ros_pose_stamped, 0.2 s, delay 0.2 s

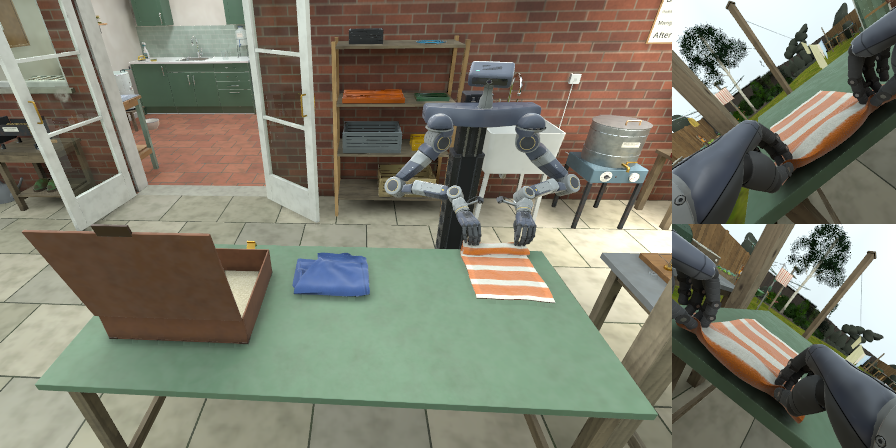R 475 -84 845, 42 15 -89, 88 14 44, 0, tips 16 41 123, 21 55 125, 4 56 125, -12 51 122, -28 53 110. L 476 92 846, 42 -16 -90, -88 16 -44, 0, tips 16 -43 122, 21 -58 125, 4 -57 124, -13 -52 121, -28 -54 109. Base. Camera 1811 -606 1744, -85 -5 -52, -5 100 -2
right_pose: {position: {x: 0.4755, y: -0.0845, z: 0.8453}, orientation: {x: 0.624, y: 0.747, z: 0.198, w: 0.118}}
right_gripper: {position: 0.0000}
right_thumb: {thumb_x: 0.0158, thumb_y: 0.0409, thumb_z: 0.1235}
right_index: {index_x: 0.0214, index_y: 0.0554, index_z: 0.1253}
right_middle: {middle_x: 0.0038, middle_y: 0.0561, middle_z: 0.1247}
right_ring: {ring_x: -0.0121, ring_y: 0.0511, ring_z: 0.1217}
right_little: {little_x: -0.0279, little_y: 0.0529, little_z: 0.1096}
left_pose: {position: {x: 0.4762, y: 0.0921, z: 0.8456}, orientation: {x: -0.615, y: 0.755, z: -0.199, w: 0.114}}
left_gripper: {position: 0.0000}
left_thumb: {thumb_x: 0.0163, thumb_y: -0.0428, thumb_z: 0.1223}
left_index: {index_x: 0.0214, index_y: -0.0581, index_z: 0.1251}
left_middle: {middle_x: 0.0044, middle_y: -0.0567, middle_z: 0.1245}
left_ring: {ring_x: -0.0129, ring_y: -0.0521, ring_z: 0.1214}
left_little: {little_x: -0.0276, little_y: -0.0540, little_z: 0.1095}
base: {forward: 0.0000, left: 0.0000, turn_left: 0.000}

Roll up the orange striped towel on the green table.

right_pose: {position: {x: 0.4910, y: -0.0846, z: 0.8612}, orientation: {x: 0.646, y: 0.756, z: 0.109, w: 0.007}}
right_thumb: {thumb_x: 0.0192, thumb_y: 0.0681, thumb_z: 0.1102}
right_index: {index_x: 0.0198, index_y: 0.0392, index_z: 0.1182}
right_middle: {middle_x: 0.0044, middle_y: 0.0478, middle_z: 0.1209}
right_ring: {ring_x: -0.0121, ring_y: 0.0500, ring_z: 0.1218}
right_little: {little_x: -0.0278, little_y: 0.0524, little_z: 0.1095}
left_pose: {position: {x: 0.4921, y: 0.0915, z: 0.8617}, orientation: {x: -0.636, y: 0.764, z: -0.108, w: 0.005}}
left_thumb: {thumb_x: 0.0183, thumb_y: -0.0668, thumb_z: 0.1103}
left_index: {index_x: 0.0202, index_y: -0.0421, index_z: 0.1186}
left_middle: {middle_x: 0.0049, middle_y: -0.0496, middle_z: 0.1209}
left_ring: {ring_x: -0.0129, ring_y: -0.0527, ring_z: 0.1214}
left_little: {little_x: -0.0275, little_y: -0.0547, little_z: 0.1095}
base: {forward: 0.0001, left: 0.0000, turn_left: 0.000}
